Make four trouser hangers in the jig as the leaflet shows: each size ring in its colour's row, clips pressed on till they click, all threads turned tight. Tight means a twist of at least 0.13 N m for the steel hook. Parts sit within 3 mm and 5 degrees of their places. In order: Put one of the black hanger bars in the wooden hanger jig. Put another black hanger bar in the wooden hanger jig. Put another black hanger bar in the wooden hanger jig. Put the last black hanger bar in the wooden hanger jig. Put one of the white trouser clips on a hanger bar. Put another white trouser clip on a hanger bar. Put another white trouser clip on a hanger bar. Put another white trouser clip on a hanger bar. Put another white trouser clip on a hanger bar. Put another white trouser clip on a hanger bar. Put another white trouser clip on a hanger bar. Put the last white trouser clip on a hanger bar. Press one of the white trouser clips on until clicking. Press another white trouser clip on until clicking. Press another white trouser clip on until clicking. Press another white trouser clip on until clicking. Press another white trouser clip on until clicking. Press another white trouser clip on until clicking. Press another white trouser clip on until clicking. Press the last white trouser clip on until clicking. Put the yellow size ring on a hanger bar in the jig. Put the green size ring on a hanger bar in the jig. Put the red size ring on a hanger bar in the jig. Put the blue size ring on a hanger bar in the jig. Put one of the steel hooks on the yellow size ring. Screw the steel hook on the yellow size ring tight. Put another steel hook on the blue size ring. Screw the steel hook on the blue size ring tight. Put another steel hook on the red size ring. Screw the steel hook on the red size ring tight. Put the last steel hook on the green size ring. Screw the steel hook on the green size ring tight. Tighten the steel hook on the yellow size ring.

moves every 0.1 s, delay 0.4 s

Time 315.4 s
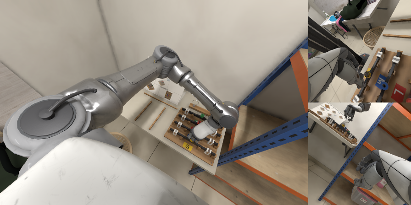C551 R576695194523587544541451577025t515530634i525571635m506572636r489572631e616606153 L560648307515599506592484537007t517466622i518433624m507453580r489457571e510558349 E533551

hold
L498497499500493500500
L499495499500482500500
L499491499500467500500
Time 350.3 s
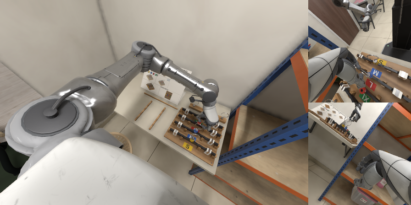C551 R576695194523587544541451577025t515530634i525571635m506572636r489572631e616606153 L570641322491599514448484584007t517466622i518433624m507453580r489457571e485557360 E533551

L499517500501458498500
L499518500
L499510499501506499500
L499503498501531499500
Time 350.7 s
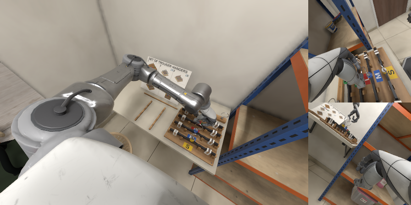C551 R576695194523587544541451577025t515530634i525571635m506572636r489572631e616606153 L570642322484599503404483521007t517466622i518433624m507453580r489457571e473574360 E533551

L499500499500549500500
L499499499500556500500
L499497499500555499500
L499497498500554499500
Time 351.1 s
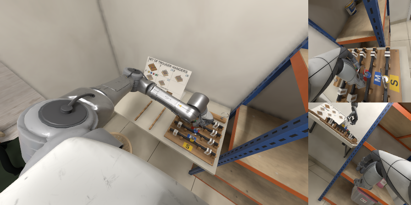C551 R576695194523587544541451577025t515530634i525571635m506572636r489572631e616606153 L570648322485599498402485490007t517466622i518433624m507453580r489457571e471586356 E533551

L499498498499556500500
L499498498499558501500t500500501
L498497497499560500500
L497498497500561500500
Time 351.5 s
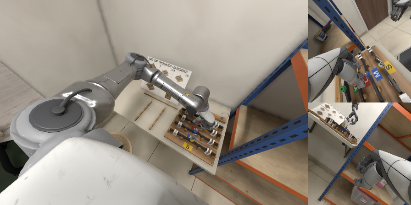C551 R576695194523587544541450577025t515530634i525571635m506572636r489572631e616606153 L570648322488599510421484560007t517466622i518433624m507453580r489457571e478568360 E533551

L497499497500561501500t500499500e540499481
L498499498501561501500
L498498498501561501500
L498498499501562501500e533490481
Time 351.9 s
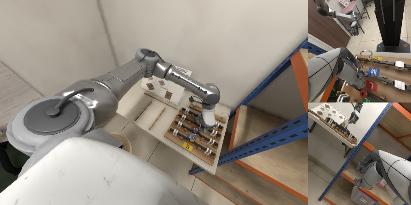C551 R576695194523587544541451577025t515530634i525571635m506572636r489572631e616606153 L570648322500599515492485598007t517466623i518433624m507453580r489457571e492564357 E533551

L497499500501561501500e528484484
L497499500501559501500t500500499
L497499500501548501500e513490492
L498498500501531500500
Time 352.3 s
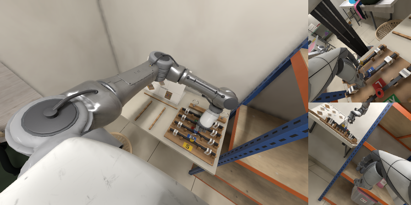C551 R576695194523587544541451577025t515530634i525571635m506572636r489572631e616606153 L570648321512599510571484568006t517465623i518433624m507453580r489457571e506564350 E533551

L498495500501505500500
L498493499500479500500
L499489499500458500500
L500487499500445500500
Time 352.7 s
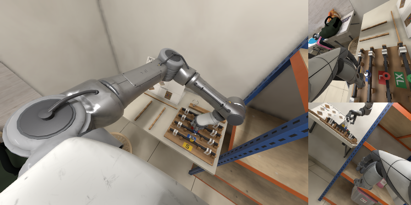C551 R576695194523587544541451576025t515530634i525571635m506572636r489572631e616607153 L570648321515599498599485495006t517465622i518433624m507453580r489457571e514559346 E533551

L500487499500440500500
L499490500499440500500
L499494501499440500500e470502517
L500498500499439500500e467501517
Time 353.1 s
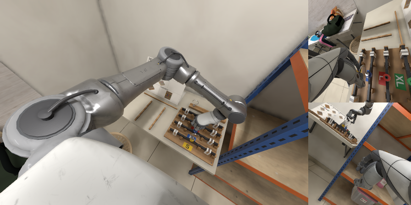C551 R576695194523587544541451577025t515530634i525571635m506572636r489572631e616606153 L570645321515599502597484516006t517465622i518433624m507453580r489457571e513559347 E533551

L500499500499439499500
L500499501499440499500e461497517
L499499501499442499500
L499499501500444499500
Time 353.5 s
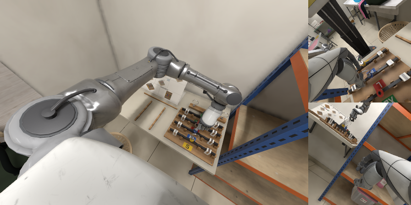C551 R576695194523587544541450577025t515530634i525571635m506572636r489572631e616606153 L570641322507599514549484586006t517465622i518433624m507453580r489457571e502560353 E533551

L498500500500446499500e467506509
L498499499499448498500e463539503
L498501499500446498500e465556497
L497503501501442499500
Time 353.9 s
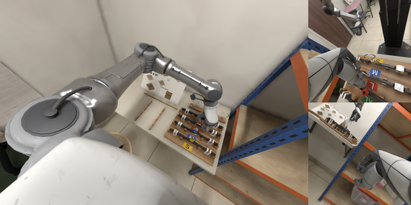C551 R576695194523587544541451577025t515530634i525571635m506572636r489572631e616606153 L570641322494599515465484592006t517465622i518433624m507453580r489457571e488558359 E533551

L498509500501447498500
L500517500501459498500
L500517499501483499500
L499509499501509499500
